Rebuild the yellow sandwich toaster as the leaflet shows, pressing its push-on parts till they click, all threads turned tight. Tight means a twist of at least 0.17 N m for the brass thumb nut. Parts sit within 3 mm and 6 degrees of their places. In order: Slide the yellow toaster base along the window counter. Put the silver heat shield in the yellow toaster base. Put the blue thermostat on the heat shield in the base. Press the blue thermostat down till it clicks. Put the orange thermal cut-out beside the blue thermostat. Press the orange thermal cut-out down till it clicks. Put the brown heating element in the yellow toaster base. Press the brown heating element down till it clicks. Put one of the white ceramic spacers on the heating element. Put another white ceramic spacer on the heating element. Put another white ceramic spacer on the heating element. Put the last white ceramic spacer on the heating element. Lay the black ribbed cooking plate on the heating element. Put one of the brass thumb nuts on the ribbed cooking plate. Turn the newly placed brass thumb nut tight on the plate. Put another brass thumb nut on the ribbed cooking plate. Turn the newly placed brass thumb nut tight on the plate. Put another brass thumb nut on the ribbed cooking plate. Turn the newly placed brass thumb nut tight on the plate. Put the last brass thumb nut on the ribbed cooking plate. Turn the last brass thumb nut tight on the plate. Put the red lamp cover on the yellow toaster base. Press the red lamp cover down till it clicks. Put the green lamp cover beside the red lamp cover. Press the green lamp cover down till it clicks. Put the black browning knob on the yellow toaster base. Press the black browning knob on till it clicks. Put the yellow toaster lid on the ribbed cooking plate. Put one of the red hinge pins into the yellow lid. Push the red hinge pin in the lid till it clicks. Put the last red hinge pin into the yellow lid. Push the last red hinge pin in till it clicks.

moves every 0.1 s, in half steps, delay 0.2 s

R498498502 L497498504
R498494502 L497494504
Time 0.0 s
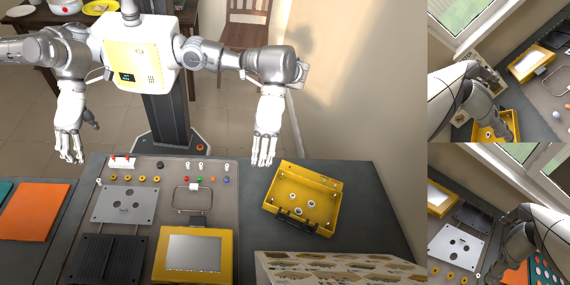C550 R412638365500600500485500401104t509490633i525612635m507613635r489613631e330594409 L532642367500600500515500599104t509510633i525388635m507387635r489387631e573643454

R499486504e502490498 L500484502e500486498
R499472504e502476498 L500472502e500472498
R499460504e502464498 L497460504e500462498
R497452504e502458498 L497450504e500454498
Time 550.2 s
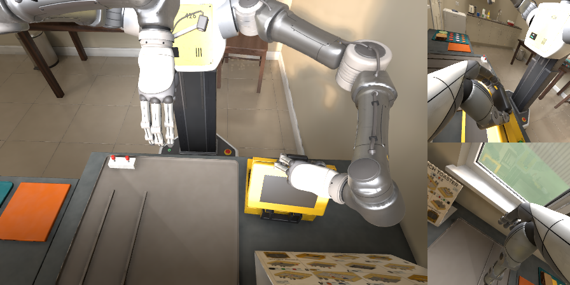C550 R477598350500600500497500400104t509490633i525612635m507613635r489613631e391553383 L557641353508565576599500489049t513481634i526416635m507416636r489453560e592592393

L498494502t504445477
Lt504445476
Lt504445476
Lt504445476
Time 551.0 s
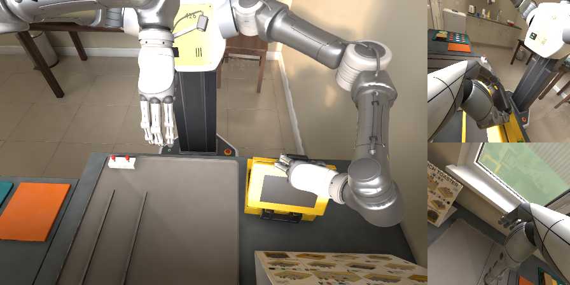C550 R477598350500600500497500400104t509490633i525612635m507613635r489613631e391553383 L557641353508565576599500489049t513481634i526417635m507416636r489453560e592592393

L499524520486500502500t504445477e520500515
L502520543475500502500t504445477e548488544
L503516557469500501500t504445476
L505514563467500503500t504445476
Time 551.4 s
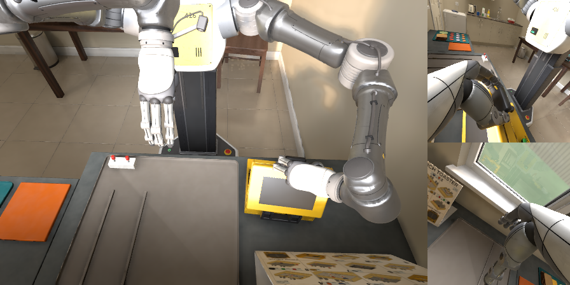C550 R477599349500600500497500400104t509490633i525612635m507613635r489613631e391553383 L557647357507571570599500489049t513481634i526417635m507416636r489453560e598591398

L503518559467500503500t504445476
L504524555467500503500t503445476
L502530551467500505500t503445476
L502536551467500505500t503445476
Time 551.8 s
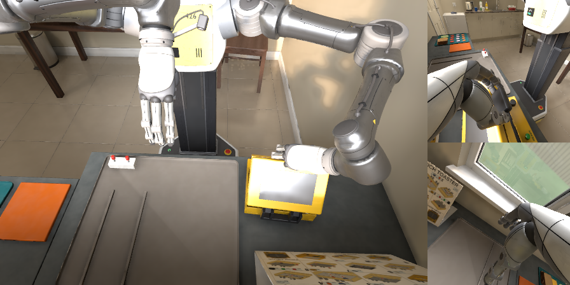C550 R477598350500600500497500400104t509490633i525612635m507613635r489613631e391553383 L558652367507584554599499489049t513481634i526417635m507416636r489453560e608588410

L503540547467498503500t503445477
L502544541469500503500t503445477
L500546538469500503500t503445477
L500546538469500503500t503445476e517484549
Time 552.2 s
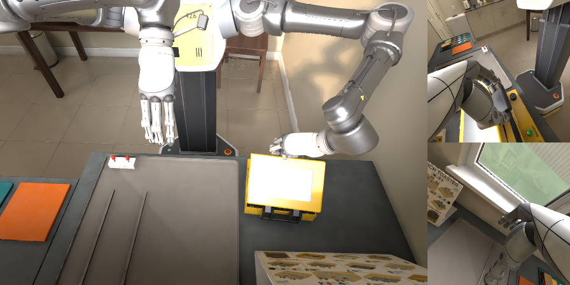C550 R477598350500600500497500400104t509490633i525612635m507613635r489613631e391553383 L559661377504595532599499489049t513482634i527417635m507416635r489453560e616585426

L500544538467500503500t503445476
L501546535467500503500t503445476
L501548531469500503500t503445476
L502548525471502504500t503445476
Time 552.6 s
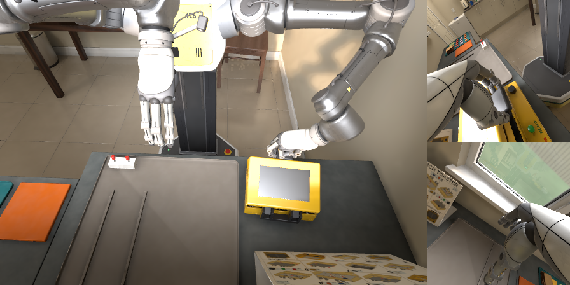C550 R477598350500600500497500400104t509490633i525612635m507613635r489613631e391553383 L560673383501600507599499489049t513482634i526417635m507416635r489453560e621581440

L501542518473502502500t503445476
L500536514477500503500t503445476
L499528508482500501500t503445476
L499524506486500502500t503445476
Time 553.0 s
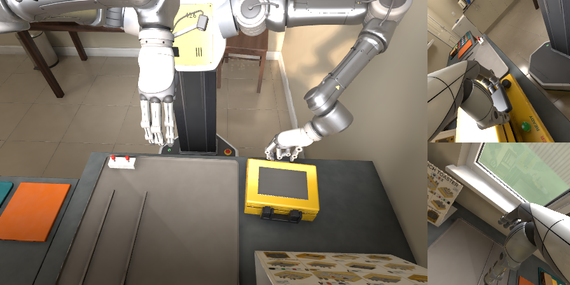C550 R477598350500600500497500400104t509490633i525612635m507613635r489613631e391553383 L560683387499599488599500489049t513482634i526417635m507416635r489453560e623581446

L497518506490500500500t503445476
Lt503445476
Lt503445476
Lt503445476
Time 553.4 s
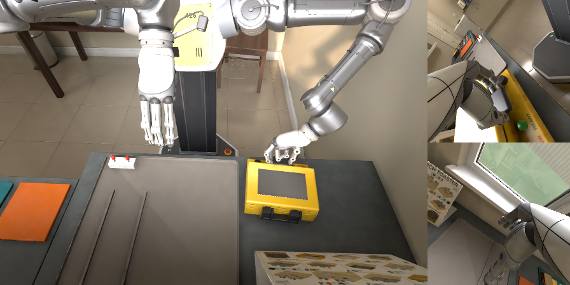C550 R477599350500600500497500400104t509490633i525612635m507613635r489613631e391553383 L560688387498598480599500489049t513482634i526417635m507416635r489453560e623582447

Lt503445476
Lt503445476
L498496502500502500500t503445476
Lt503445476
Lt503445476
Lt503445476
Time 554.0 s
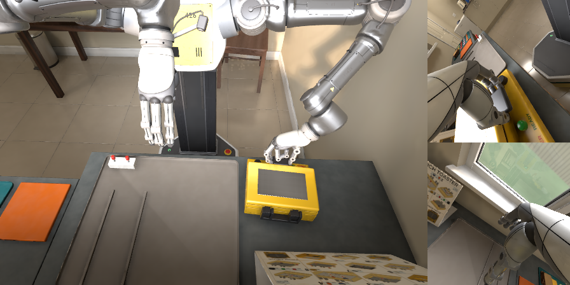C550 R477598350500600500497500400104t509490633i525612635m507613635r489613631e391553383 L560687387498598480599500489049t513482634i526417635m507416635r489453560e623582447

Lt503445476
Lt503445476
L498498500t500470492i498515497m500516495
Lt500501500i500501500m500501500
Li500499500m500499500
hold
Lt500498500i500499500m500499500
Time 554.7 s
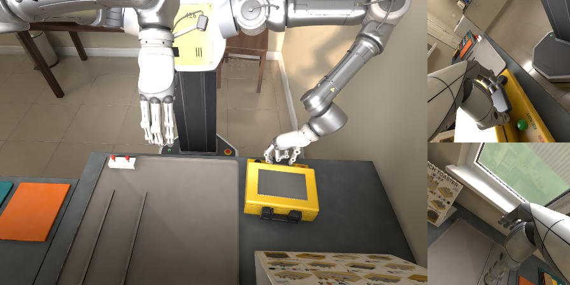C550 R477598350500600500497500400104t509490633i525612635m507613635r489613631e391553383 L560688387498598480599500488051t513483634i526416635m507416635r489453560e623582447

Lt500499500i500499500m500499500
Lt500503499i500495500m500495500
Lt499507499i500491500m500492500r500502505
Lt499507500i500491500m500491500r500503507
Lt499503500i499495500m500495500r500503507
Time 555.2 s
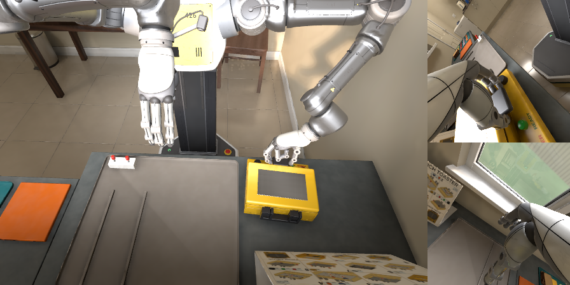C550 R477598350500600500497500400104t509490633i525612635m507613635r489613631e391553383 L560687387498598480599500488058t513486634i526412635m507412635r489453561e623582447

Lt500499500i499500500m500499500r500501506
Li500502500m500502500
L499490504i500503500m500503500
L497478504i500503500m500503500r500500501
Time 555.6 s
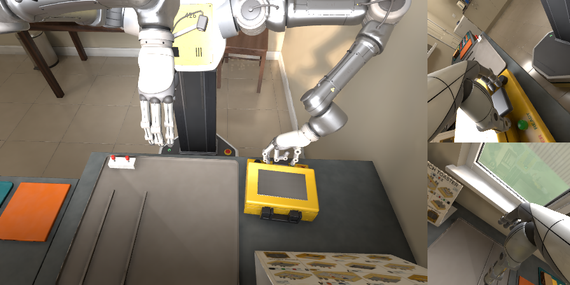C550 R477598350500600500497500400104t509490633i525612635m507613635r489613631e391553383 L560687387498598480599500488069t512491634i525406635m507405635r489457569e623582447

L498464502
L498454502i500501500
L497454504
L498460502
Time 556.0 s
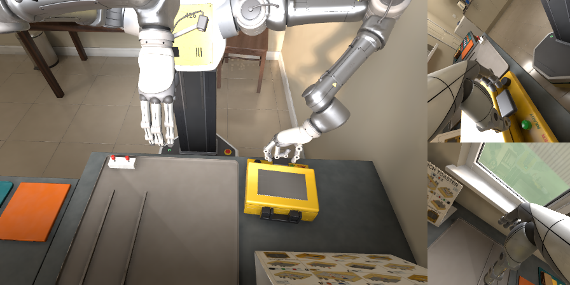C550 R477598350500600500497500400104t509490633i525612635m507613635r489613631e391553383 L560682387498598480599500488065t512490633i526409635m507408635r489457571e623580449

L498472502
L498486502
hold
hold
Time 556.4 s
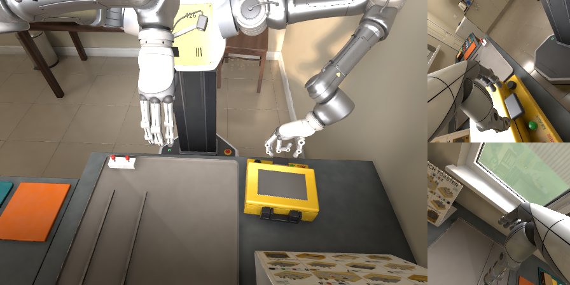C550 R477598350500600500497500400104t509490633i525612635m507613635r489613631e391553383 L560675387498598480599500488065t512490633i526409635m507409635r489457571e623575452

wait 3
L500500502
hold
L498498502
hold
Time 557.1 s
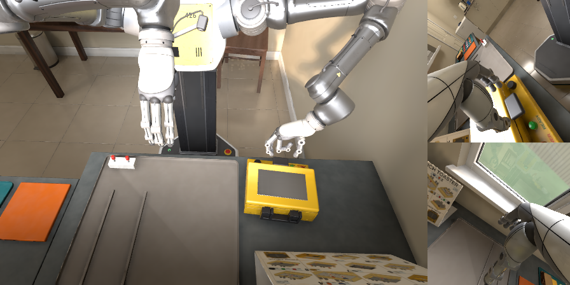C550 R477598350500600500497500400104t509490633i525612635m507613635r489613631e391553383 L560675387498598480599500488065t512490633i526409635m507409635r489457571e623575452

L498494502
L498478502502498500500
L496456501502496500500
L492428499502488500500
L490408497504480501500
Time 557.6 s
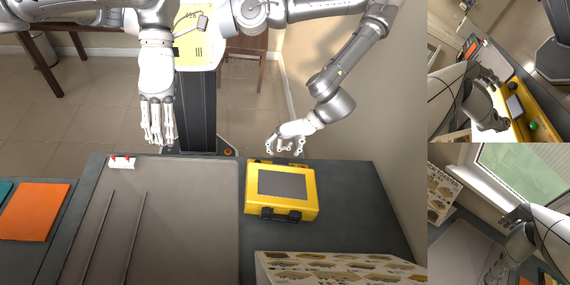C550 R477598350500600500497500400104t509490633i525612635m507613635r489613631e391553383 L560672387498598481599500489065t512490633i526409635m507409635r489457571e623574452

L488400496506474501500
L487398494506470501500
L487396494506468501500
L487396494508468501500
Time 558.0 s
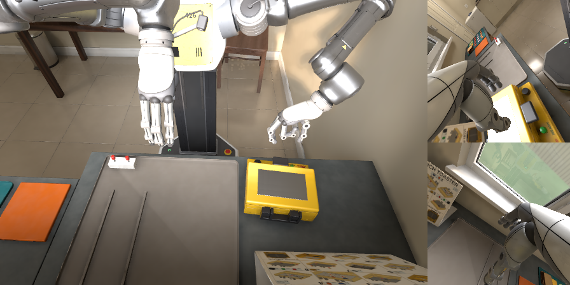C550 R477598350500600500497500400104t509490633i525612635m507613635r489613631e391553383 L558650386501599484600500508065t512490633i526409635m507409635r489457571e621563462

L483398491508468501500
L477398488508466503500
L470402485506466503500
L461406480506466503500
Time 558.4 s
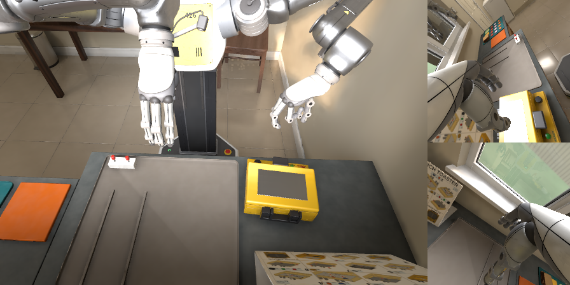C550 R477598350500600500497500400104t509490633i525612635m507613635r489613631e391553383 L555631384504599490596500529065t512490633i526409635m507409635r489457571e619559467

L447414474506468503500
L438422468505468505500
L431430463505470505500e506530410
L427436461505470505500e498528394
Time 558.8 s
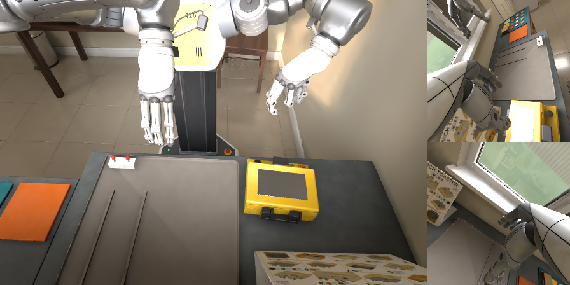C550 R477598350500600500497500400104t509490633i525612635m507613635r489613631e391553383 L546612379504600495586499551065t512490633i526409635m507409635r489457571e619559465

L427440463503472505500e487522389
L428444465503474505500e478516391
L441454473502480502500
L456466481502486502500
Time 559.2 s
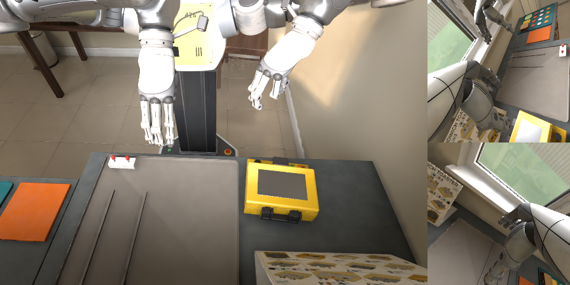C550 R477598350500600500497500400104t509490633i525612635m507613635r489613631e391553383 L530597370501600500571499570065t512490633i526409635m507409635r489457571e617565438

L477482492
L492494501
hold
hold
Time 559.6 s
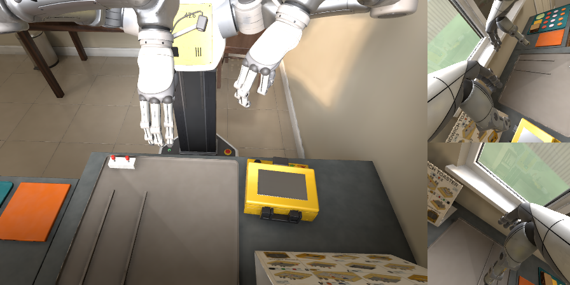C550 R477598350500600500497500400104t509490633i525612635m507613635r489613631e391553383 L524593367500600501566499575065t512490633i526409635m507409635r489457571e614565430

L498498502
Ri499500500m500493500r500499500
Ri496500500m499472494r499479500
Ri493500500m499446474r499445485
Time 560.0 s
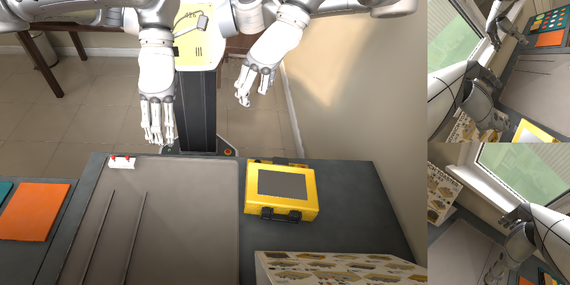C550 R477598350500600500497500400104t509490633i525612635m507612635r489613631e391553383 L524593367500600501567500575065t512490633i526409635m507409635r489457571e614565430

Ri493500499m500445451r500437458
Rm501467458r501457444
Ri498502499m501490477r502485458
Rm501498492
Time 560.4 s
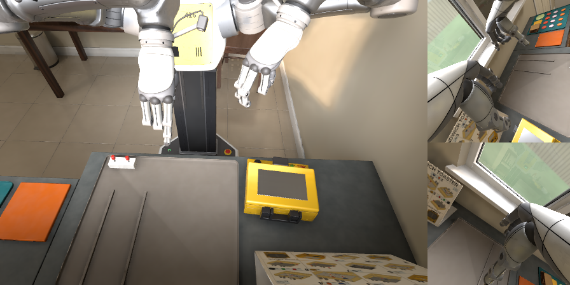C550 R477598350500600500497500400074t509490633i518609635m506551598r488549603e391553383 L524593367500600501567500575065t512490633i526409635m507409635r489457571e614565430

Rm500499494r501500494
Rr500500498
R499500504500500498500
R503506507503498494500
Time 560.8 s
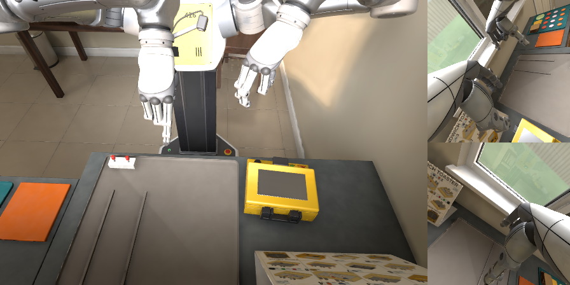C550 R477598350500600500497500400072t509490633i517609635m507547581r490543572e391553383 L524593367500600501567500575065t512490633i526409635m507409635r489457571e614565430

R510512512508496489500
R516518515513496484500e491524493
R523522520518496476500e487528494
R531526525523496469500e481536493
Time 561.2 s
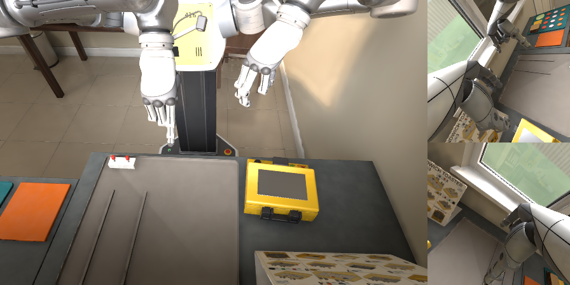C550 R479600351505600504499504400072t509490633i516610635m506547581r489543572e390555383 L524593367500600501567500575065t512490633i526409635m507409635r489457571e614565430

R536524530528496462500e479546491
R539520534533498456500e473558490
R543512537536500449500e467564493
R545502537541502442500e462568496
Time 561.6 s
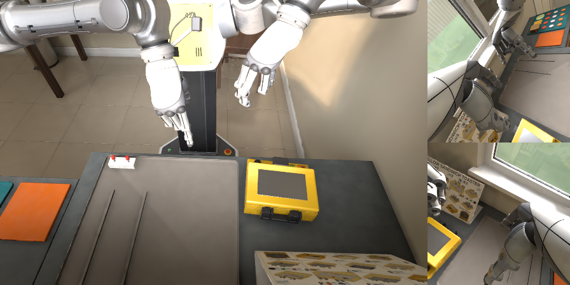C550 R488606357528593522505522403072t509490633i516610635m506547581r489543572e386562381 L524593367500600501567500575065t512490633i526409635m507409635r489457571e614565430

R542486531546508436500e462576498
R537470522551514431500e459584502
R527454508554520425500e456590508
R514440488558526422500e453594513
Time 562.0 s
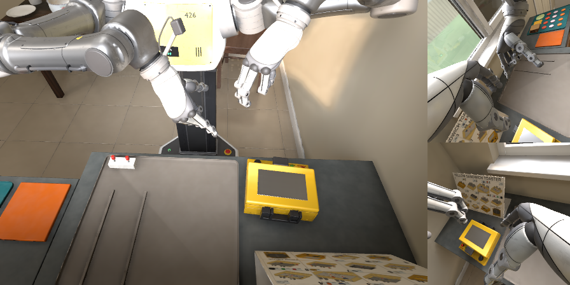C550 R499604365564563545516546413072t509490633i516610635m506547581r489543572e379575380 L524593367500600501567500575065t512490633i526409635m507409635r489457571e614565430

R495428465563530419500e457598518
R474412447568534415500e456594524
R460394445567532417500e462578525
R456386459560524426500e477562519
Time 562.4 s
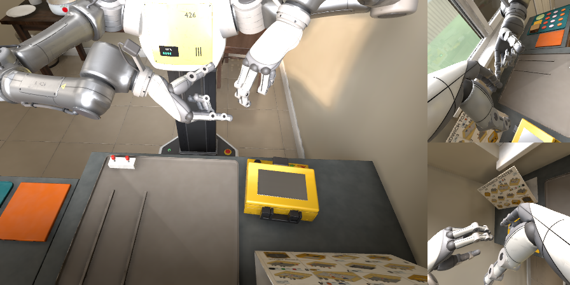C550 R503588360590497543534566433072t509490633i516610635m506547581r489543572e370593383 L524593367500600501567500575065t512490633i526409635m507409635r489457571e614565430

R458384469554518435500e490542511
R458398469551516445500e495530507
R457420461554516452500e499524504
R455446449557518460500e497524506
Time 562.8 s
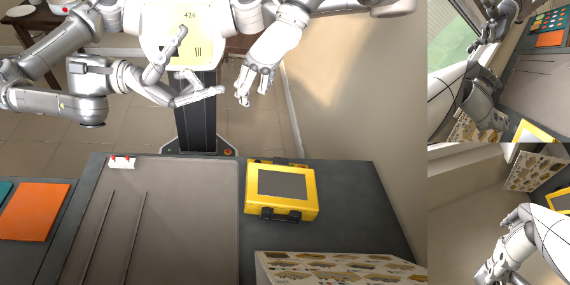C550 R494562350579440514559567455072t509490633i516610635m506547581r489543572e364603387 L524593367500600501567500575065t512490633i526409635m507409635r489457571e614565430

R453482436561520469500
R451520426568522480500e488520510
R447556421573526489500e482514513
R445594425577526500500e477514517
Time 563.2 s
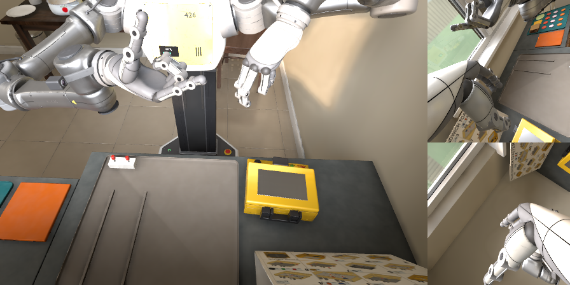C550 R483553336560425474571566475072t509490633i516610635m506547581r489543572e362606388 L524593367500600501567500575065t512490633i526409635m507409635r489457571e614565430

R443622439578524508500e477514519
R445644461579522514500e470508522
R449656490578518520500e470502522
R451660519577512526500e470500522
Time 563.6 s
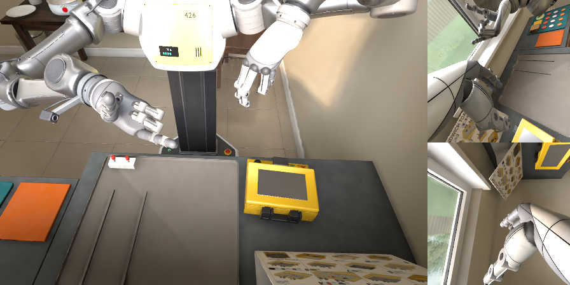C550 R470581318551459425567574505072t509490633i516610635m506547581r489543572e356610393 L524593367500600501567500575065t512490633i526409635m507409635r489457571e614565430

R449662543576506530500e475498520
R442662564576504532500e470496524
R431656583574502533500e470496526
R422646599574500535500e469498528
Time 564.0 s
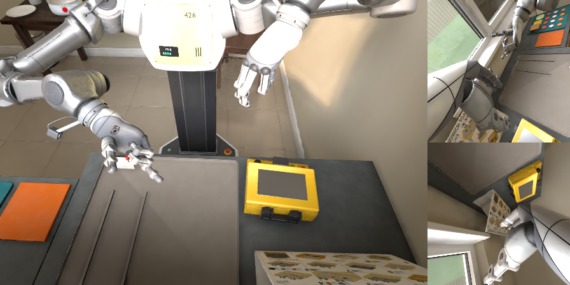C550 R460614323549508413556574539072t509490633i516610635m506547581r489543572e351611398 L524593367500600501567500575065t512490633i526409635m507409635r489457571e614565430

R418630613572498535500e471498528
R417608619568496533500e471494528
R421588623562492530500e474492526
R427566620559490527500e478496523
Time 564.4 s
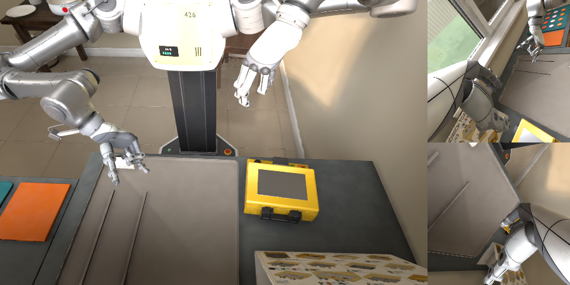C550 R441650350540566436538552577072t509490633i516610635m506547581r489543572e341611407 L524593367500600501567500575065t512490633i526409635m507409635r489457571e614565430

R434546615553490524500e485500520
R439530606547490521500e485496518
R447520593542488518500e488498514
R456510578536490514500e492500511
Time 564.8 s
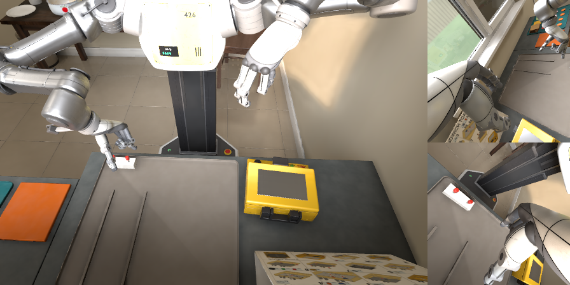C550 R428661373531588465526527593072t509490633i516610635m506547581r489543572e337610412 L524593367500600501567500575065t512490633i526409635m507409635r489457571e614565430

R466504566529492510500
R472502550523492510500
R480500535517494507500
R489498521512496504500
